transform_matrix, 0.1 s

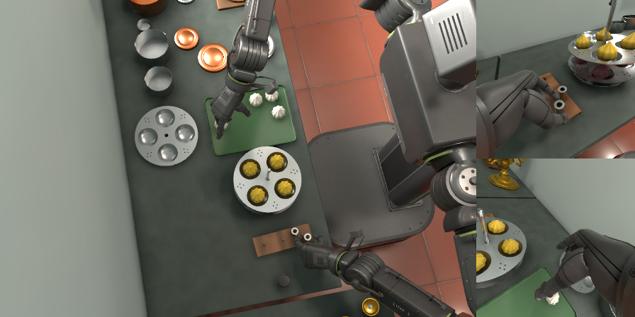R 486 -74 152, -12 23 -97, 88 47 0, 55, tips 12 -7 104, 13 85 105, 6 37 62, -8 34 56, -18 33 50. L 355 218 39, -5 -54 -84, -100 9 0, 17, tips 13 -19 104, 13 -60 105, 5 -37 62, -9 -33 56, -18 -33 50. Base. Camera 561 362 1402, -5 -27 -96, -98 20 0
right matrix: -0.450 0.884 -0.123 0.486 0.854 0.467 0.230 -0.074 0.261 -0.002 -0.965 0.152; gripper: 0.055; thumb: 0.012 -0.007 0.104; index: 0.013 0.085 0.105; middle: 0.006 0.037 0.062; ring: -0.008 0.034 0.056; little: -0.018 0.033 0.050
left matrix: -0.073 -0.996 -0.048 0.355 -0.836 0.087 -0.542 0.218 0.544 0.001 -0.839 0.039; gripper: 0.017; thumb: 0.013 -0.019 0.104; index: 0.013 -0.060 0.105; middle: 0.005 -0.037 0.062; ring: -0.009 -0.033 0.056; little: -0.018 -0.033 0.050
base: 0.000 0.000 0.000

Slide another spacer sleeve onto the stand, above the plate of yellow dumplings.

right matrix: -0.450 0.884 -0.123 0.486 0.854 0.467 0.230 -0.074 0.261 -0.001 -0.965 0.152; gripper: 0.056; thumb: 0.012 -0.007 0.105; ring: -0.008 0.033 0.056
left matrix: -0.073 -0.996 -0.047 0.354 -0.836 0.087 -0.541 0.218 0.543 0.000 -0.840 0.036; thumb: 0.013 -0.018 0.104; little: -0.017 -0.033 0.050
